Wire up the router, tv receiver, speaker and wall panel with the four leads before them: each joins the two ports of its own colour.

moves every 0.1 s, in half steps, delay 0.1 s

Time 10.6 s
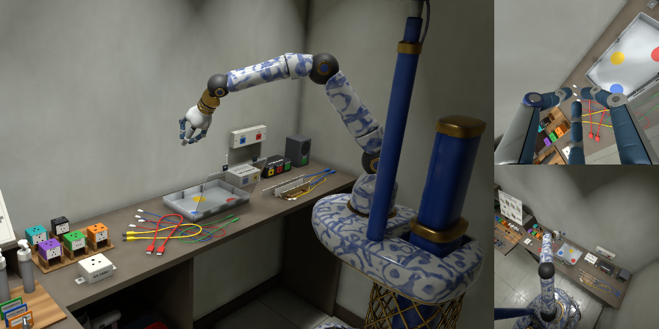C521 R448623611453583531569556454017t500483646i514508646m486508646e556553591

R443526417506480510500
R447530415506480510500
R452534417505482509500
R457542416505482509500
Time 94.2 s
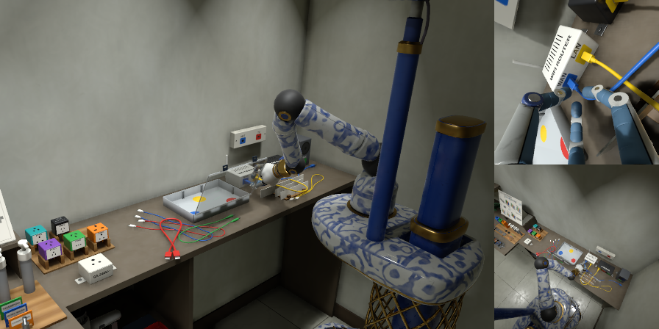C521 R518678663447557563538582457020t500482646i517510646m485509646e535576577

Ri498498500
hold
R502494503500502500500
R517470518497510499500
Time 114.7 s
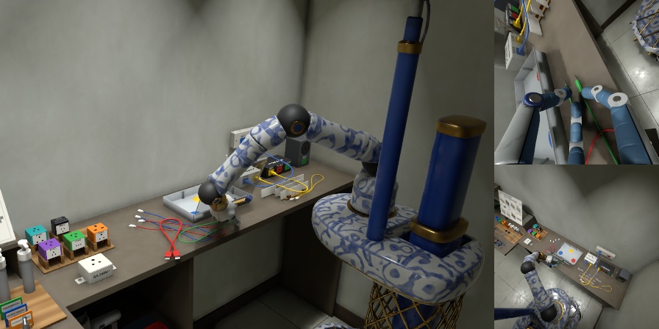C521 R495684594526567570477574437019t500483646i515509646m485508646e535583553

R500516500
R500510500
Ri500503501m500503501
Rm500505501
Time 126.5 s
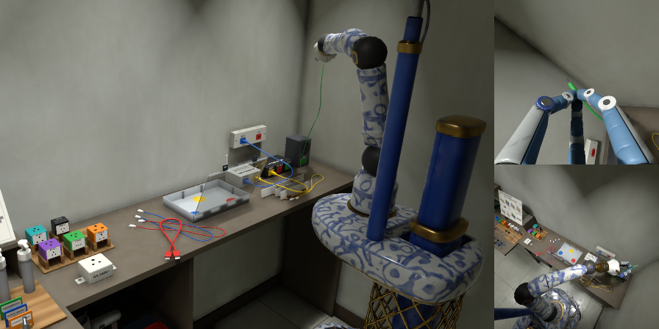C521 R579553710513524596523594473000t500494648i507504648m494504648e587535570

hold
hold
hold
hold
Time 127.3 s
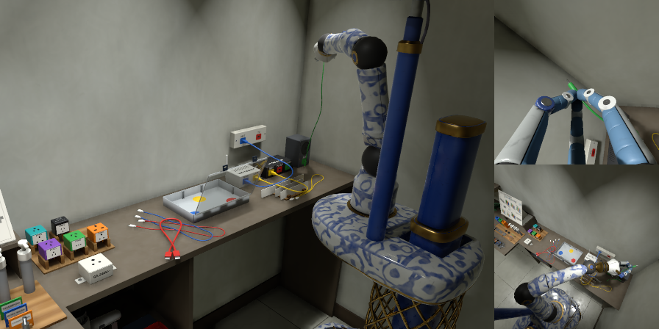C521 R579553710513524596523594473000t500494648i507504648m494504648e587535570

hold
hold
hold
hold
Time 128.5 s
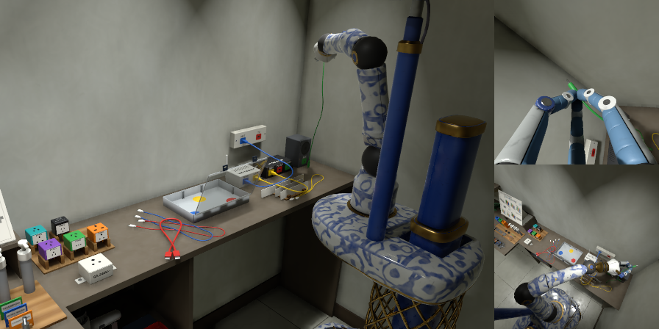C521 R579553710513524596523594473000t500494648i507504648m494504648e587535570

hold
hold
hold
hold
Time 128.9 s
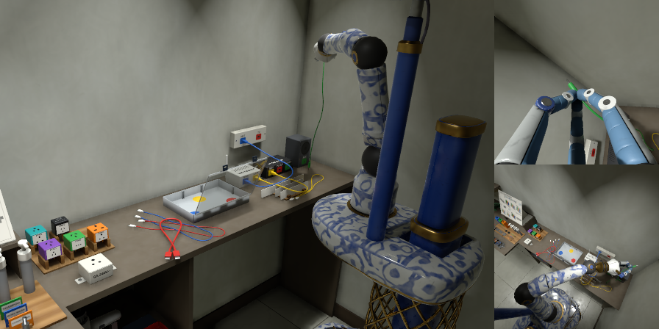C521 R579553710513524596523594473000t500494648i507504648m494504648e587535570

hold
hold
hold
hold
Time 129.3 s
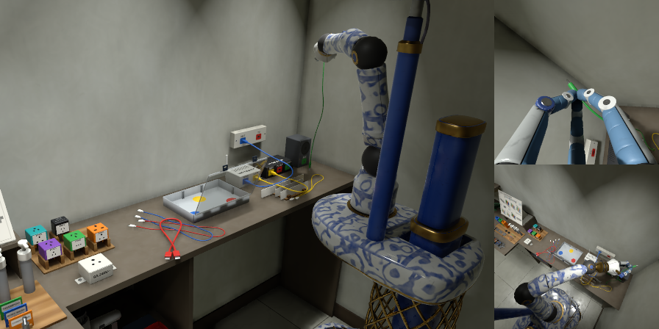C521 R579553710513524596523594473000t500494648i507504648m494504648e587535570

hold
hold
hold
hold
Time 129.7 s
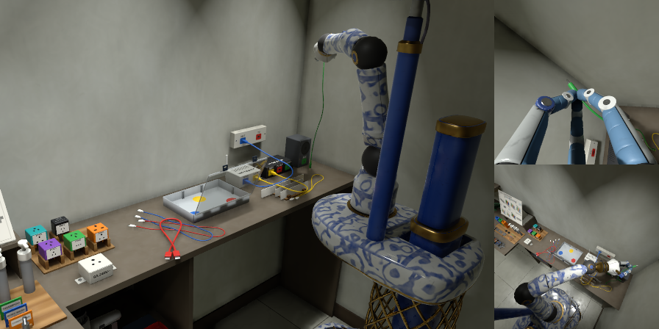C521 R579553710513524596523594473000t500494648i507504648m494504648e587535570

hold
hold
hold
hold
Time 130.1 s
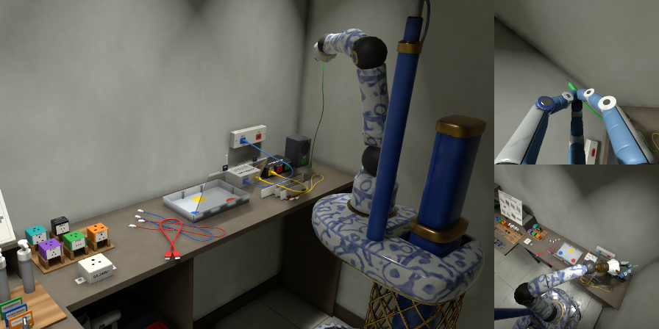C521 R579553710513524596523594473000t500494648i507504648m494504648e587535570

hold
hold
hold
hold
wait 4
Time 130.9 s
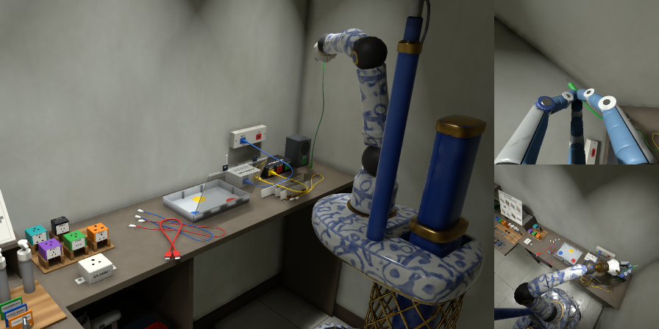C521 R579553710513524596523594473000t500494648i507504648m494504648e587535570

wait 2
R489518532501486502500
R481536562501474502500
R482550571500468504500
R481556558502464503500
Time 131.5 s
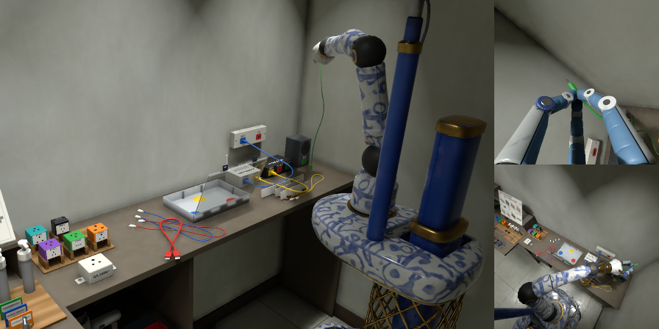C521 R576559719501524597526594477000t500494648i507504648m494504648e587535580

R487564540502462503500e472514554
R494574525500462504500e478516553
R505582501500462504500e484514547
R512588481502462503500e492512545
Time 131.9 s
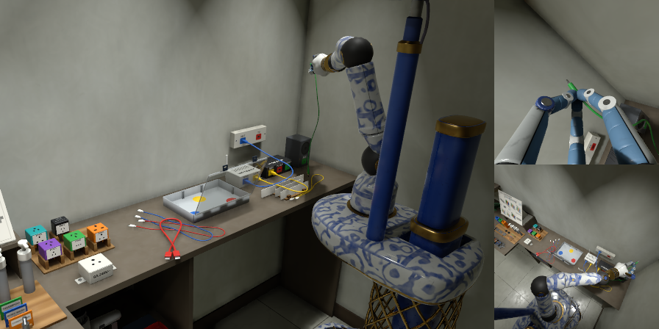C521 R573574727474523594529595484000t500494648i507504648m494504648e581539591

R521588464503466505500
R529588455502472503500
R533586450496478498500
R534584452490482492500
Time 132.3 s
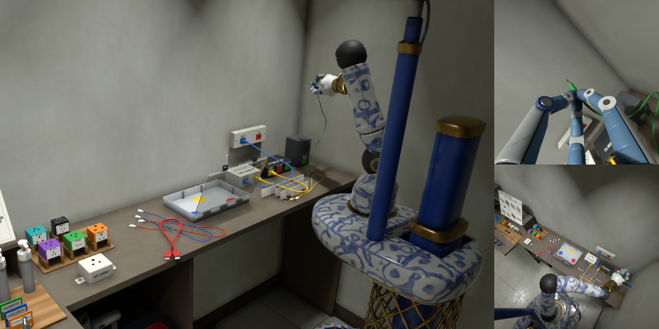C521 R578594719453521586529595492000t500494648i507504648m494504648e581541600

R537584457483484487500
R539584465477486481500
R537580476474492476500
R536578486472496473500e480520528
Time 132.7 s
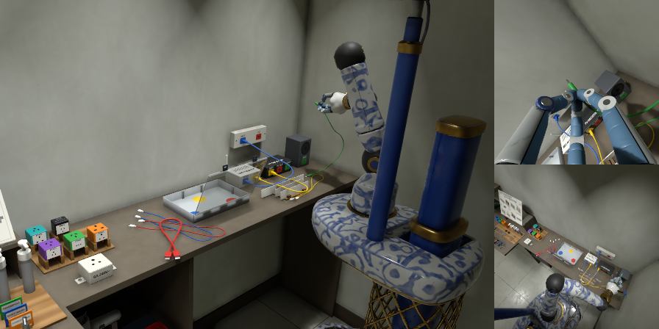C521 R586613710448538576541590483000t500494648i507504648m494504648e581543606

R534576494472498473500e471528534
R531578500473502474500e470532539
R524586509477504477500e467540546
R516594516481506481500e466552553
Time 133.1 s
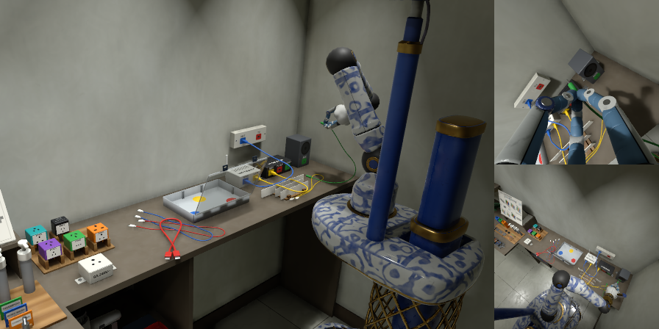C521 R593631709457562566557575467000t500494648i507504648m494504648e574551615

R502596522490506487500e469558553
R487594529e469562553
R471590534502502499500e469566549
R460586538504500500500
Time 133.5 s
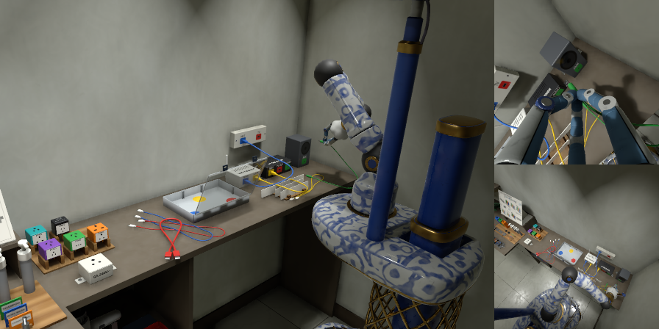C521 R593652714464569563562568460000t500494648i507504648m494504648e567565627

R460582542504496500500
R474580546504492500500
R503570545503488501500
R525558541503488501500
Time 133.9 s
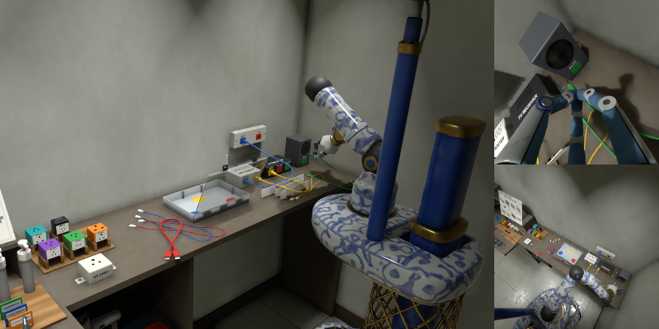C521 R586671723462568562563569464000t500494648i507504648m494504648e567580639

R514540538502492499500
R493524535502496499500
R489510521
hold
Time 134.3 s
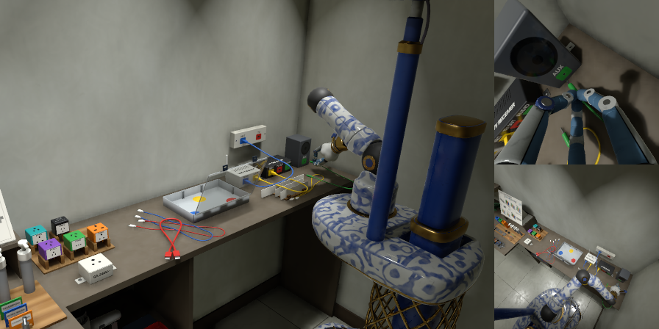C521 R588679731458568560565569468000t500494648i507504648m494504648e570588645

hold
hold
R500500500
hold
hold
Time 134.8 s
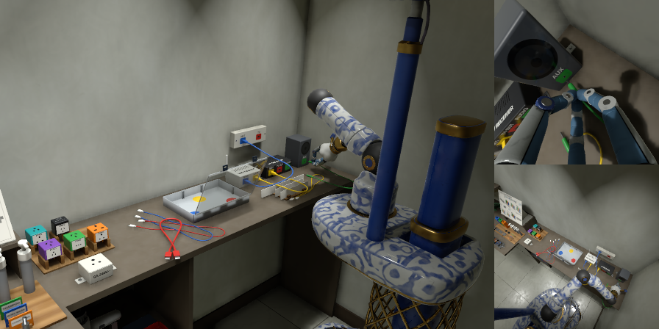C521 R588679731459568561565569468000t500494648i507504648m494504648e570588645

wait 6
R496500505500504500500
R492500510500508500500
R489502509500508500500
R490506506
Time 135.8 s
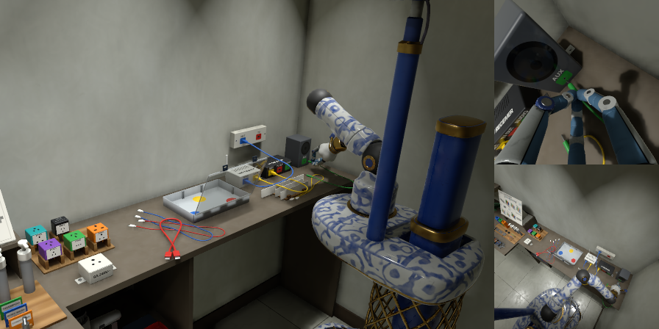C521 R587680733461568562564569466000t500494648i507504648m494504648e568588644

R490508503
R492506502
R492504502
R494502501
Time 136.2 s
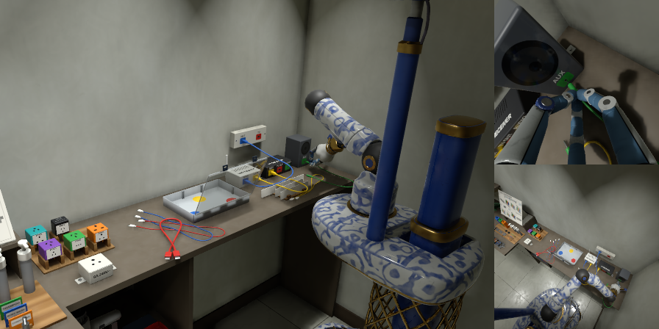C521 R585681733462568563564569465000t500494648i507504648m494504648e567589644

R497500502
R500496504
R500496504
hold
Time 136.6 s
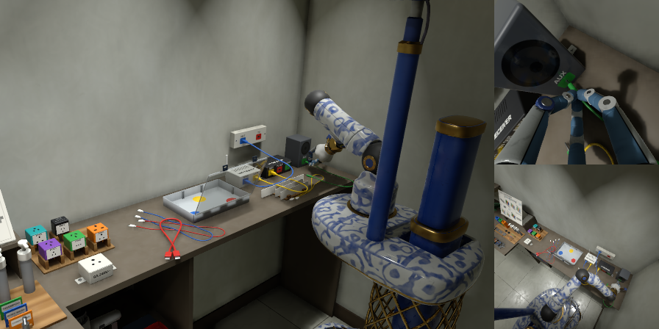C521 R584681734462568563564569465000t500494648i507504648m494504648e567589644

hold
hold
hold
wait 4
R499502498508500509500
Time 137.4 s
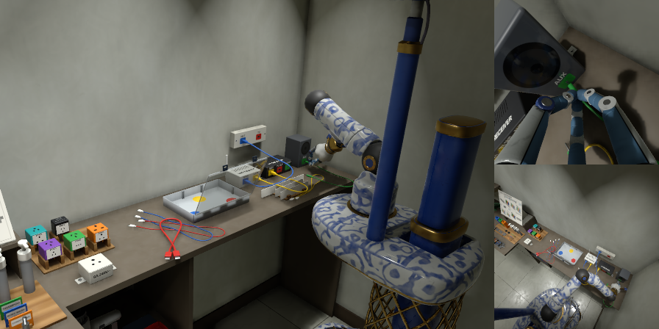C521 R584681734462568563564569465000t500494648i507504648m494504648e567589644

R501502497517498518500t500508496i489494494m511493493
R504502500521500520500t500509495i489493493m511492492
R502502499522500522500m512492492
R500502500522500522500i489493493m511492493
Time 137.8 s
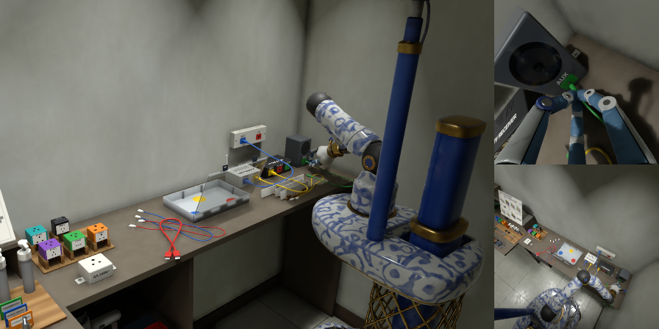C521 R585681734454554570555580474000t500494647i506504648m495504648e571593647

R498504501519500519500
R494502506512500512500m511492493
R490500511t500508496i491494494m510493494
R486500511501498502500
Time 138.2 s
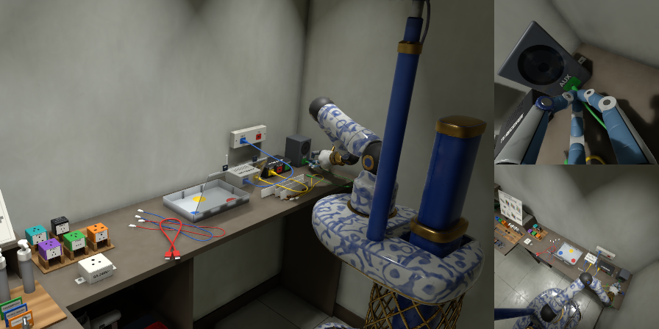C521 R584681734449541576545588484000t500494647i506504648m495505648e573597649

R484500512
R485500514
R484500519
R483498522
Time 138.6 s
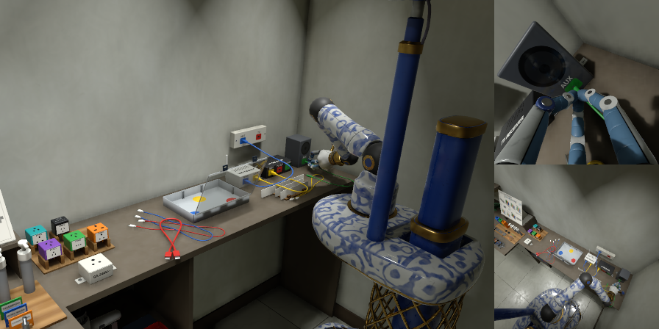C521 R583681735449541576545588483000t500495647i507505648m495506648e573597649

R481498523
R476500522i491491495m513491492
R473502521t500504498i494492498m511494494
R474502518t500503498i496492498m510495494
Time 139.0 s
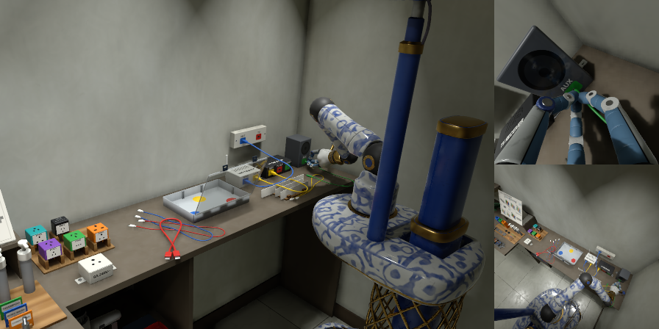C521 R583680736450541576546587483000t500496647i503509645m492503649e573597649

R475504513t500504498m510496495
Rt500505497m509497495
hold
Rt500505497m508497496
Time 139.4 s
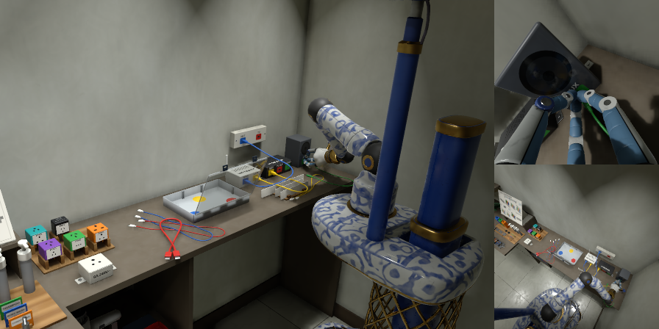C521 R579680739448540576545588484000t500494647i505505647m492503648e572597649

Ri495496497
R501502497
R510502489
R520504483
R520504483
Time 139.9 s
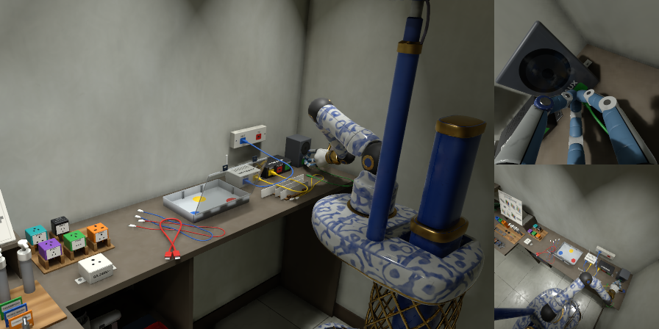C521 R581681737448540576545588484000t500493647i505504647m492503648e573597649

R513504487t500505498m508498496
R509502492t500501498i499499498m504500497
R508502493t500493499i506503500m497504498
R506500494t500489499i511506500m493507498
